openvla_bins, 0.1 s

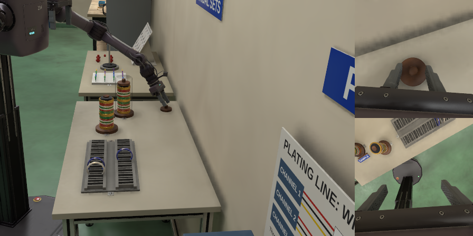R -471 -381 1642, -5 92 39, -26 36 -90, 110. L -65 -88 2319, 50 85 18, -29 36 -89, 47. Base. Camera 858, 5 -92 -39

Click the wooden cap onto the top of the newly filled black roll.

128 128 128 128 128 128 255 128 132 130 128 128 128 94 128 128 128
